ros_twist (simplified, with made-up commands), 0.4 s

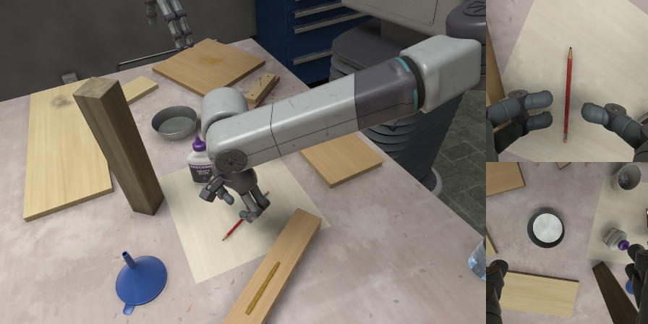R 657 -171 312, 0 0 -100, 0 100 0, 126, tips 0 -75 146, 12 74 147, -12 74 147. L 718 139 55, 0 0 -100, 25 -97 0, 27, tips 0 23 129, 12 -21 130, -12 -21 130. Camera 920 508 612, -37 -60 -71, -81 59 -8

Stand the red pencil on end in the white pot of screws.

right_twist: {linear: {x: 0.000, y: 0.000, z: 0.000}, angular: {x: 0.00, y: 0.00, z: 0.00}}
right_gripper: {position: 0.126}
right_thumb: {thumb_x: 0.000, thumb_y: 0.000, thumb_z: 0.000}
right_index: {index_x: 0.000, index_y: 0.000, index_z: 0.000}
right_middle: {middle_x: 0.000, middle_y: 0.000, middle_z: 0.000}
left_twist: {linear: {x: 0.001, y: 0.000, z: -0.006}, angular: {x: 0.00, y: 0.00, z: 0.00}}
left_gripper: {position: 0.027}
left_thumb: {thumb_x: 0.000, thumb_y: 0.000, thumb_z: 0.000}
left_index: {index_x: 0.000, index_y: 0.000, index_z: 0.000}
left_middle: {middle_x: 0.000, middle_y: 0.000, middle_z: 0.000}
